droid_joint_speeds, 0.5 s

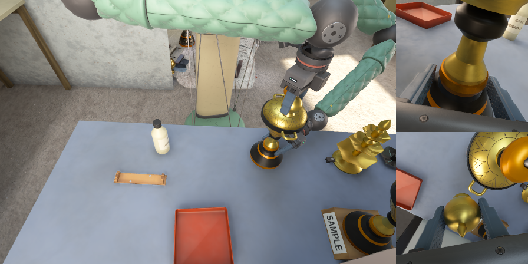R joints 96 27 -94 100 -86 88 -141, 761 15 395, 1 0 -100, -56 83 -1, 47. L joints 47 52 -85 105 -21 14 -108, 672 78 72, 29 -91 -28, -95 -30 0, 73. Torso joints 797. Base. Camera 1137 -276 792, -62 7 -78, 12 99 0

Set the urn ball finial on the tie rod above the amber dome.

[0.03, -0.15, 0.09, 0.11, 0.05, 0.06, -0.35, 0.66, 0.01, 0.00, -0.01, 0.00, 0.00, -0.01, 0.00, 0.34, 0.000, 0.000, 0.000, 0.000]
